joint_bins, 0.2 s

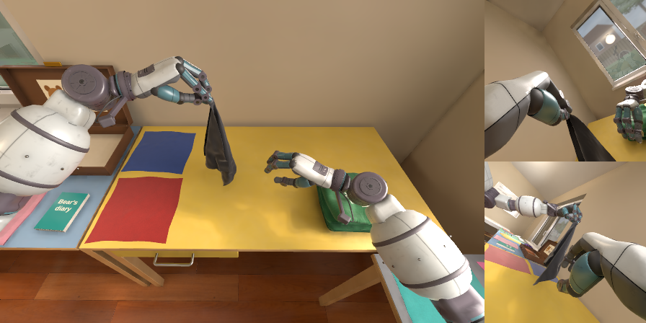R joints 27 39 -14 116 107 -38 -64, 606 -104 915, 36 67 -64, 30 57 76, 30, tips 22 33 153, 30 83 154, 6 83 154. L joints 60 48 -27 112 118 -44 -48, 679 97 1142, 24 -73 -64, -20 61 -77, 0, tips 18 -54 152, 31 -62 155, 5 -60 153. Torso joints 465. Base. Head 0 48. Camera 203 0 1423, 67 0 -74, 0 -100 0

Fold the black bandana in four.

129 134 121 128 136 139 129 65 128 128 128 128 128 128 128 128 128 127 128 128 128 128 128 128 0 128 128 128 128 128 128 128 128 128 129 128 128 128 128 128
